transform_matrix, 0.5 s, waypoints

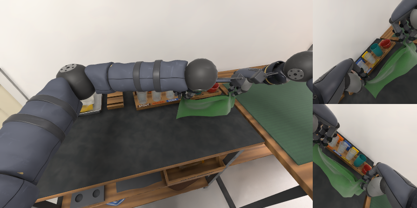R 576 -242 159, 9 5 -99, 90 41 11, 0, tips 18 43 123, 23 57 127, 5 57 125, -13 48 122, -27 49 109. L 527 -60 159, 10 1 -99, -99 -8 -11, 0, tips 9 -47 120, 21 -48 125, 4 -60 124, -13 -48 122, -28 -50 109. Base. Head 7 46. Camera 131 9 520, 69 8 -72, 12 -99 0
right matrix: -0.417 0.904 0.094 0.576 0.909 0.414 0.047 -0.242 0.003 0.105 -0.994 0.159; gripper: 0.000; thumb: 0.018 0.043 0.123; index: 0.023 0.057 0.127; middle: 0.005 0.057 0.125; ring: -0.013 0.048 0.122; little: -0.027 0.049 0.109
left matrix: 0.081 -0.991 0.105 0.527 -0.997 -0.080 0.013 -0.060 -0.005 -0.105 -0.994 0.159; gripper: 0.000; thumb: 0.009 -0.047 0.120; index: 0.021 -0.048 0.125; middle: 0.004 -0.060 0.124; ring: -0.013 -0.048 0.122; little: -0.028 -0.050 0.109
base: 0.000 0.000 0.000
head: 0.121 0.799

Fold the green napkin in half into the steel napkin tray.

right matrix: -0.304 0.945 0.120 0.545 0.953 0.301 0.043 -0.192 0.004 0.127 -0.992 0.170; thumb: 0.019 0.067 0.110; index: 0.019 0.032 0.117; middle: 0.004 0.050 0.122; little: -0.027 0.050 0.109
left matrix: -0.038 -0.992 0.123 0.519 -0.999 0.039 0.000 -0.006 -0.004 -0.123 -0.992 0.169; thumb: 0.018 -0.067 0.110; index: 0.019 -0.031 0.117; middle: 0.005 -0.054 0.122
base: 0.000 0.000 -0.001
